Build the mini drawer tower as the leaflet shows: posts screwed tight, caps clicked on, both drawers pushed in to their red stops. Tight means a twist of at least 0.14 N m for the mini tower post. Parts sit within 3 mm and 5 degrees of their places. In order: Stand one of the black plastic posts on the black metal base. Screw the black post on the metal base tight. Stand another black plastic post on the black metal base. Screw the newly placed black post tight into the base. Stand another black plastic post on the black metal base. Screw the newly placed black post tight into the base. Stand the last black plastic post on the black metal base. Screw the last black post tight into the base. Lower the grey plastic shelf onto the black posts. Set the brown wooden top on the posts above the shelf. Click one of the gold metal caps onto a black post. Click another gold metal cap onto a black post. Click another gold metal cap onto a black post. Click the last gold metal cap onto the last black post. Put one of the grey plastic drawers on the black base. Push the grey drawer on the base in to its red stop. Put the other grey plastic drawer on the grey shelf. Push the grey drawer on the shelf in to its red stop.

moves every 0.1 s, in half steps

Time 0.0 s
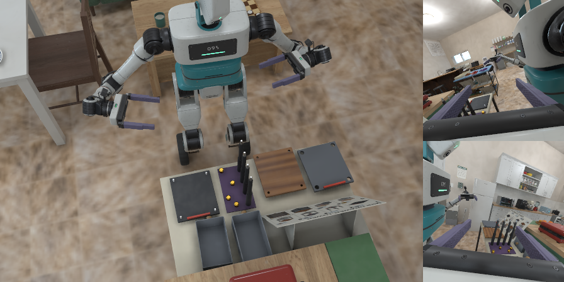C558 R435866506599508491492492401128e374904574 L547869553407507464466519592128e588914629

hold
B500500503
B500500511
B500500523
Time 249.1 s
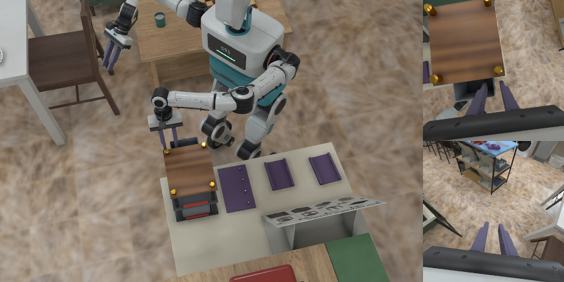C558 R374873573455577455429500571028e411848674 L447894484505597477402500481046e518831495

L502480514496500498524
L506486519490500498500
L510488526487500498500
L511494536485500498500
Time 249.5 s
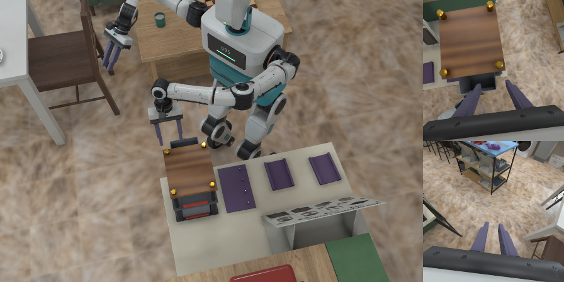C558 R374873573455577455429500571028e411848674 L448891488506595471402500481070e518828497

L513504545482500498500
L516516548480500496500
L519528542479500495500
L521542532476502494500e478498523
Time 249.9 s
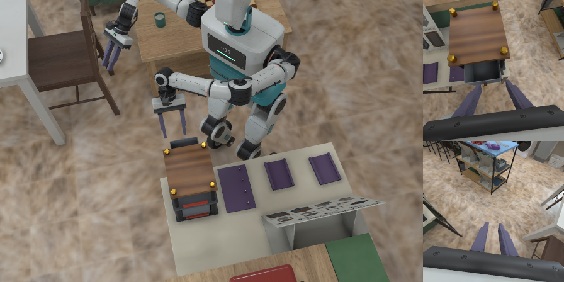C558 R374873573455577455429500571028e411848674 L451893496508591458402500481070e516826500

L523552525476502494500
L526558517476500494500
L526560509476500494500
L520542495483500496500
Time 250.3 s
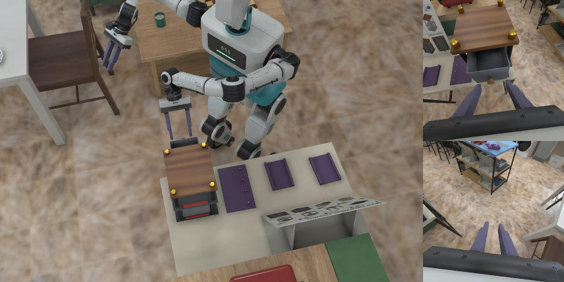C558 R374873573455577455429500571028e411848674 L457906501511579440402500482070e510828505

L512522486490500498500
L506510489
hold
hold
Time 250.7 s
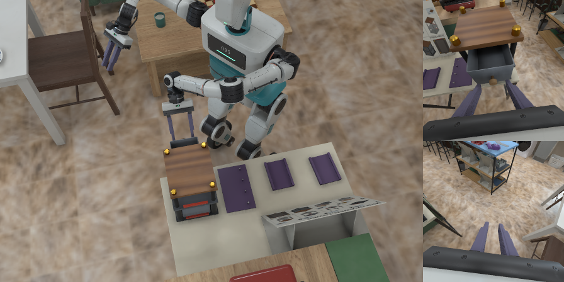C558 R374873573455577455429500571028e411848674 L458909500512577437402500482070e510830505

hold
L504500483
L506500468
L509500459
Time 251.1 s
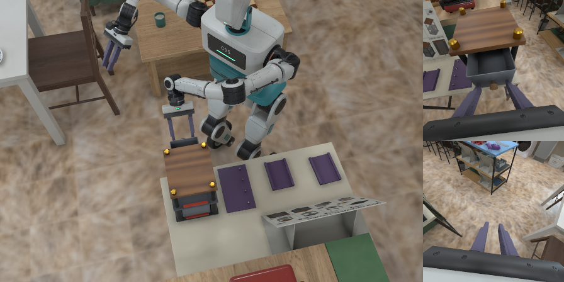C558 R374873573455577455429500571028e411848674 L459909495512577437402500482070e511830503

L509498457
L508498455500498500500
L508500458
L508502461
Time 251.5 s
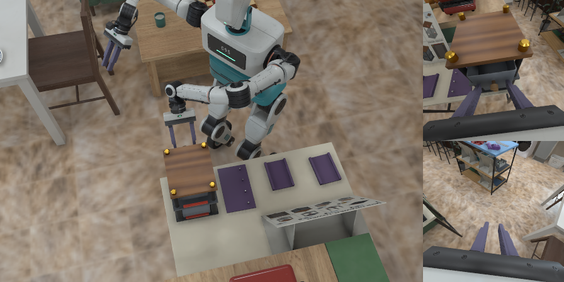C558 R374873573455577455429500571028e411848674 L461909486512577437402500481070e515829499

L507500466
L504500475
L502500482
L502500490
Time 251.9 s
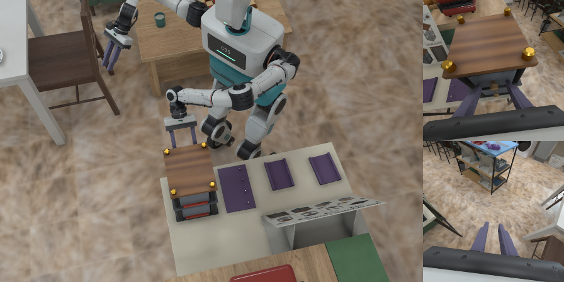C558 R374873573455577455429500571028e411848674 L462909480512577437402500481070e518829496

hold
hold
L496500520
L491498543
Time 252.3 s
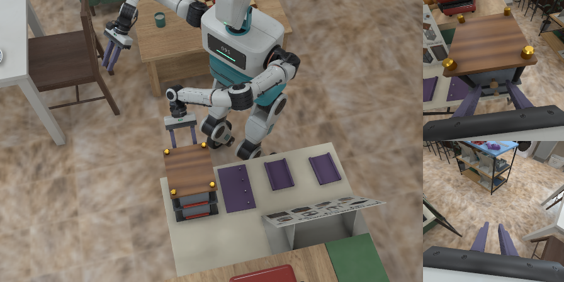C558 R374873573455577455429500571028e411848674 L462909483512577437402500481070e518829497

L487492566
L486482580
L484468584
L484458581
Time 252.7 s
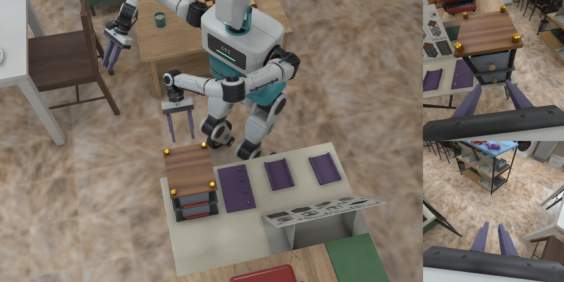C558 R374873573455577455429500571028e411848674 L458904501512577437402500481070e511828504

L488462565
L492474545
L495488521
hold
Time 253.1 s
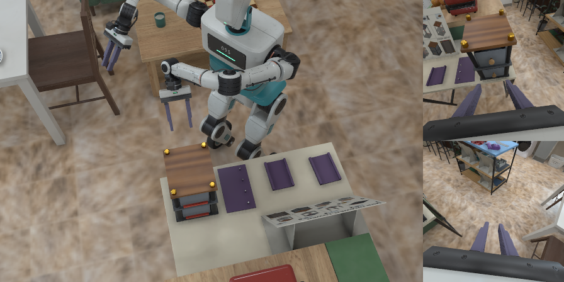C558 R374873573455577455429500571028e411848674 L457899509512577437402500481070e507825510

hold
hold
hold
hold
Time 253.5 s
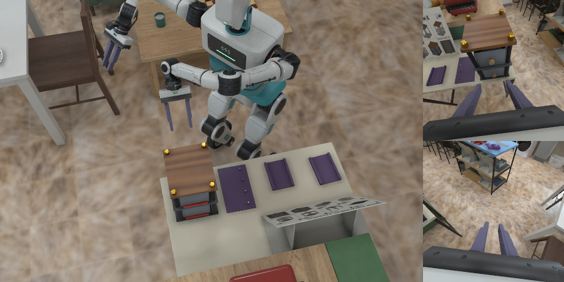C558 R374873573455577455429500571028e411848674 L457899509512577437402500481070e507825510

hold
hold
